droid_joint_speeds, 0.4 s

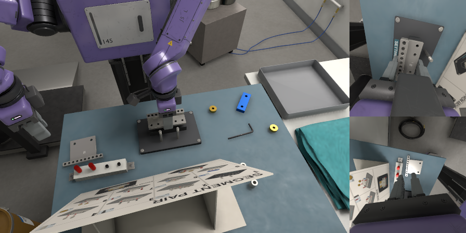R joints 145 44 47 103 -23 -101 -36, 479 -222 1102, 0 0 -100, -94 -34 0, 21. L joints 148 9 34 116 -21 -53 154, 416 86 964, 0 0 -100, 100 -3 0, 50. Torso joints 743. Base. Camera 817 40 1537, -57 10 -81, 21 98 -2

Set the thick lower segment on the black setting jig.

[0.00, 0.00, 0.00, 0.00, 0.00, 0.00, 0.00, 0.78, -0.03, -0.03, -0.02, 0.01, -0.04, 0.07, -0.01, 0.57, 0.000, 0.000, 0.000, 0.000]
